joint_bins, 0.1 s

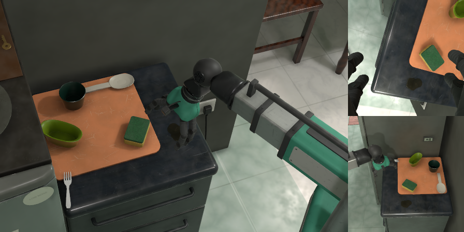R joints -71 70 50 15 -76 4, 204 645 254, -15 31 -94, 43 88 22, 116, tips 18 -66 147, 18 66 147, -18 66 147, -18 -66 147. Torso joints 974. Camera -666 344 1534, 57 19 -80, 40 -91 7

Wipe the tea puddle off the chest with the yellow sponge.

132 130 130 142 142 144 216 128 124 126 128 136 126 128 136 126 128 120 126 128
